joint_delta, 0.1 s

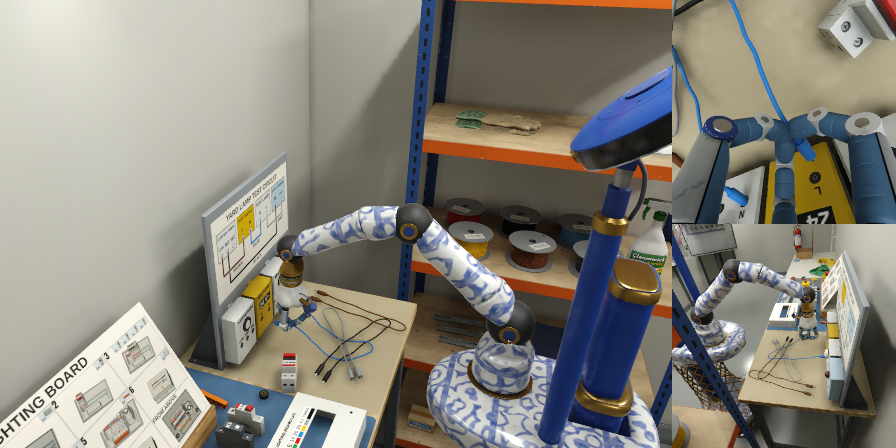R joints -1 43 3 75 -2 61 -27, 624 30 82, 2 0 -100, 85 52 2, 0, tips 0 0 131, 9 6 131, -8 6 131. Torso joints 521. Base. Camera 119 1094 1013, 30 -84 -46, -94 -34 1

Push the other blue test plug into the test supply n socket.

R538435504569501470452510t500516486i480487481m520487481 B500500500
